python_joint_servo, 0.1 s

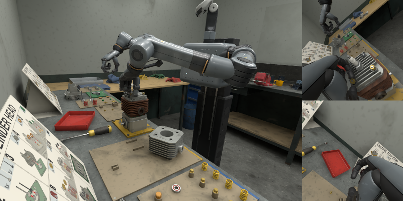R joints 58 108 -55 133 75 -58 58, 530 -326 236, 0 0 -100, 100 -10 0, 9, tips 17 28 107, 26 64 109, 6 43 74, -13 40 67. L joints 70 40 -51 89 99 -74 -36, 584 -17 175, 1 1 -100, 7 100 1, 7, tips 18 -30 107, 25 -63 109, 6 -44 75, -13 -40 67. Torso joints 671. Base. Camera 976 585 379, -62 -73 -29, -77 64 4
right.servo_j([1.018, 1.890, -0.960, 2.316, 1.301, -1.006, 1.015])
right.gripper.move(0.009)
right.move_thumb(0.017, 0.028, 0.107)
right.move_index(0.026, 0.064, 0.109)
right.move_middle(0.006, 0.043, 0.074)
right.move_ring(-0.013, 0.040, 0.067)
left.servo_j([1.221, 0.692, -0.895, 1.556, 1.731, -1.291, -0.632])
left.gripper.move(0.007)
left.move_thumb(0.018, -0.030, 0.107)
left.move_index(0.025, -0.063, 0.109)
left.move_middle(0.006, -0.044, 0.075)
left.move_ring(-0.013, -0.040, 0.067)
torso.move(0.671)
base.move(0.000, 0.000, 0.000)

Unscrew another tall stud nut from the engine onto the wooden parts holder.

right.servo_j([1.019, 1.892, -0.959, 2.320, 1.302, -1.007, 1.017])
right.move_thumb(0.018, 0.027, 0.107)
right.move_ring(-0.013, 0.040, 0.066)
left.servo_j([1.232, 0.662, -0.881, 1.502, 1.780, -1.346, -0.742])
left.move_index(0.026, -0.062, 0.109)
left.move_middle(0.006, -0.044, 0.074)
base.move(0.000, 0.000, -0.001)
